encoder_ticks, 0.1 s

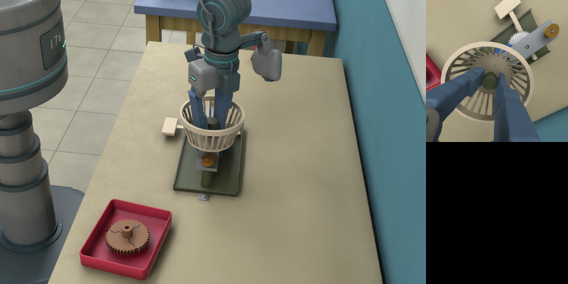R joints 24 54 90 1 36 26, 585 -248 119, 0 1 -100, 77 63 1, 25. Torso joints 256. Camera 656 -1173 771, -7 80 -60, 99 12 5
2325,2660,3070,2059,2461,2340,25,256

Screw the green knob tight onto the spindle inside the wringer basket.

2328,2667,3055,2049,2469,2687,0,256
